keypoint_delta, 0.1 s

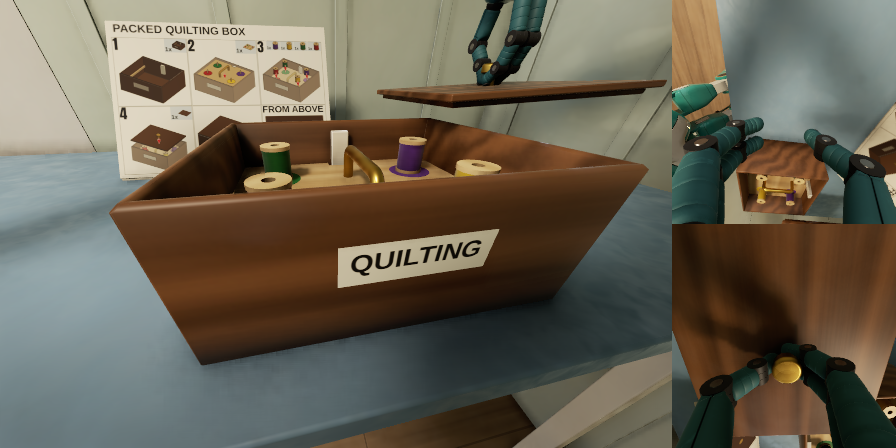R 243 -16 423, 2 100 1, 19 0 -98, 3, tips 0 -13 144, 12 5 145, -12 9 146. L -312 -31 133, 25 97 7, -27 1 96, 44, tips 0 31 146, 12 -30 147, -12 -30 147. Base. Head -25 32. Camera 158, 0 52 85, 100 0 0

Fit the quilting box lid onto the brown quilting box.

R460499464501500495499500504t500521489i500488494m500481492 L500500499501499497498499505t500500500i500500500m500500500 B500500500 E500500
